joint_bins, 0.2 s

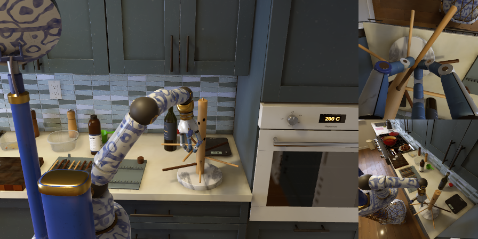R joints -87 -32 -110 93 -40 77 -85, 375 -347 205, -4 -15 -99, 35 92 -15, 5, tips 0 -16 146, 5 5 145, -8 5 145. Torso joints 575. Base. Camera -969 -372 906, 92 5 -38, 6 -100 1

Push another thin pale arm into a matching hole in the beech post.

117 121 124 118 123 131 130 0 128 129 128 126 127 127 129 127 127 128 128 128 128
